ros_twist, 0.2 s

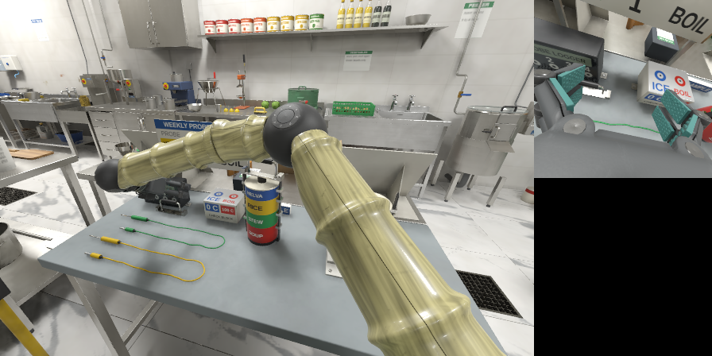R 860 253 151, 73 -33 -59, -41 -91 1, 112. Head -6 26. Camera 142 -10 531, 89 -9 -44, -10 -99 0

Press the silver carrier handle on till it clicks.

twist: {linear: {x: 0.132, y: 0.153, z: -0.100}, angular: {x: -0.05, y: -0.05, z: 0.06}}
gripper: {position: 0.112}
head: {pan: 0.00, tilt: 0.00}
